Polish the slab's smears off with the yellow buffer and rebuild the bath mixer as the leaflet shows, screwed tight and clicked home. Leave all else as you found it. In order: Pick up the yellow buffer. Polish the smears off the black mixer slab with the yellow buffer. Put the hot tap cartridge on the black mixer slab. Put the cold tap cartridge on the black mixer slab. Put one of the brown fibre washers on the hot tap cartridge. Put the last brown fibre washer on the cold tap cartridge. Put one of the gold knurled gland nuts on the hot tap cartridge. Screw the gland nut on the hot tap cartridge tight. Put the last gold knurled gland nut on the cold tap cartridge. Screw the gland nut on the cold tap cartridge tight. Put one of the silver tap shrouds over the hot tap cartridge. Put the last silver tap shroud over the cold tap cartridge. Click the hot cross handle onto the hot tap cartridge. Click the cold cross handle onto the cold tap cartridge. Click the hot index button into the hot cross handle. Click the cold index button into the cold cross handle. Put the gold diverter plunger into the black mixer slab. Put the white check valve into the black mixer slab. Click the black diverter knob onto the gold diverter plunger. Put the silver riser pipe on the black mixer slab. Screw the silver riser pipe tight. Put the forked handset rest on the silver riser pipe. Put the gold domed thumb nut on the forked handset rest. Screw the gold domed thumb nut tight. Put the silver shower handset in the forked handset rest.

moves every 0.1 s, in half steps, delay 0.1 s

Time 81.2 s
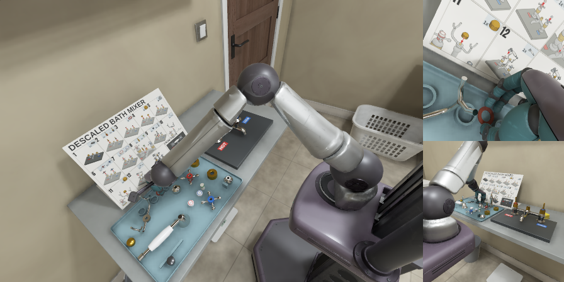C545 R433665349500600500429500571023t514528624i524566626m506566625r490540566l479539559e522561357

hold
hold
hold
hold
R496500505500490500500
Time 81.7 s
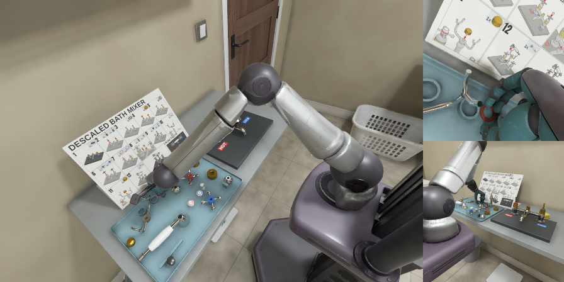C545 R434666347500600500429500571023t514528624i524566626m506566625r490540566l479539559e522561356

R493502509500482500500
R491502511500482500500
R497502508
Ri501502500
